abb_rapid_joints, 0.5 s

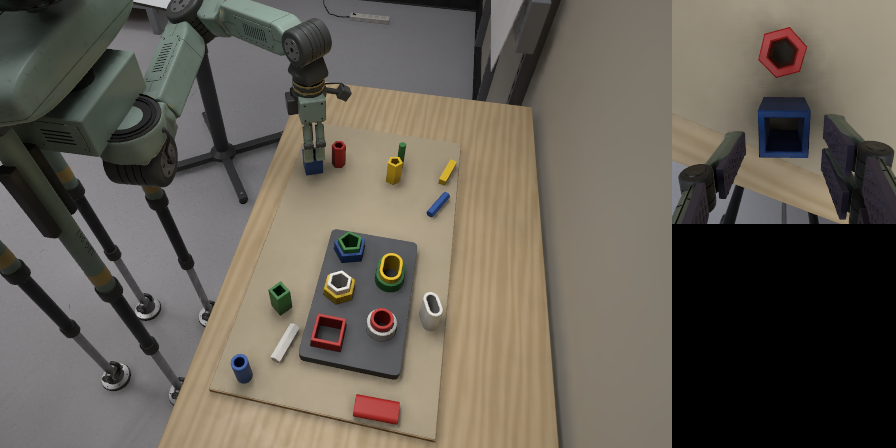R joints -94 105 65 125 63 100 -60, 534 158 88, 0 0 -100, 39 -92 0, 55. Torso joints 587. Base. Camera 724 -618 820, -10 61 -79, 98 17 0
MoveAbsJ [-93.8,105.1,65.4,125.0,63.0,100.4,-60.1], vmax, fine, tool0;
g_MoveTo 55.2;
Set_torso [586.9];
Set_base [0.0,0.0,0.0];

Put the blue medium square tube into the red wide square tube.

MoveAbsJ [-94.0,103.6,67.6,126.5,65.3,98.9,-59.9], vmax, fine, tool0;
